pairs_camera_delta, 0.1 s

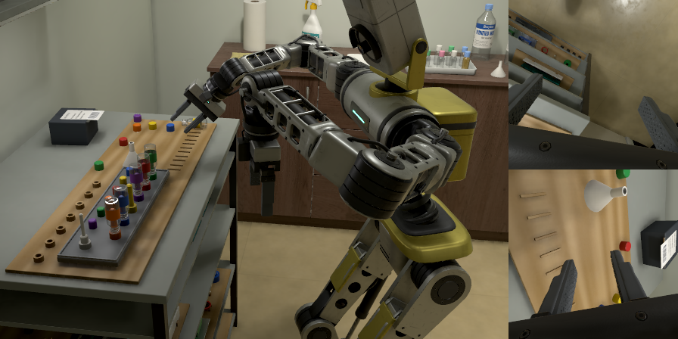R -201 -129 1651, -71 61 34, -70 -65 -30, 40. L 12 46 1134, -1 89 45, 18 44 -88, 110. Base. Camera 1607, 1 -90 -45

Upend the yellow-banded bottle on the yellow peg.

R: position x=+6 y=-17 z=+50 rotation rx=-15.3 ry=+14.3 rz=+8.0 | L: position x=+0 y=+0 z=+0 rotation rx=-0.1 ry=+0.0 rz=+0.0
